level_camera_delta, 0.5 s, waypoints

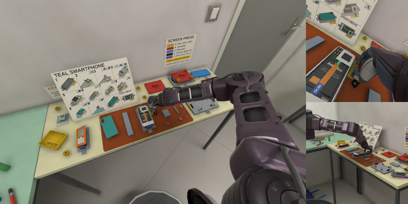R -16 566 445, -23 97 -8, -36 0 93, 2, tips 14 29 90, 15 50 92, 5 36 62, -8 34 55, -18 33 50. Base. Head -20 49. Camera 580, 0 75 66, 100 0 0

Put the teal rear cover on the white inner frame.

R495457498511488477501t500500500i500500501m500500500r500500500l500500500
